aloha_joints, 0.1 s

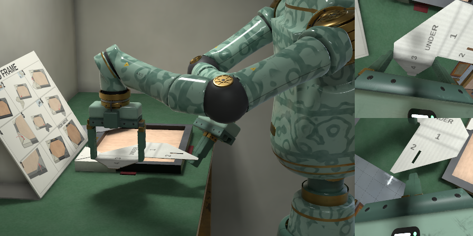R joints 65 -7 -94 103 54 -106 -70, 370 173 64, 55 33 -76, 51 -86 -1, 0. L joints 75 32 -66 82 112 -122 -15, 551 207 95, 0 0 -100, -98 20 0, 101. Torso joints 335. Base. Camera 457 1483 570, -3 -96 -29, -100 4 0
[1.312, 0.566, -1.155, 1.427, 1.959, -2.131, -0.270, 0.92, 1.140, -0.117, -1.635, 1.800, 0.942, -1.858, -1.214, 0.00, 0.335, 0.000, 0.000, 0.000]

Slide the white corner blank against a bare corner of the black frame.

[1.312, 0.579, -1.156, 1.455, 1.965, -2.133, -0.256, 0.82, 1.137, -0.121, -1.637, 1.808, 0.944, -1.875, -1.203, 0.00, 0.335, -0.013, 0.001, 0.008]
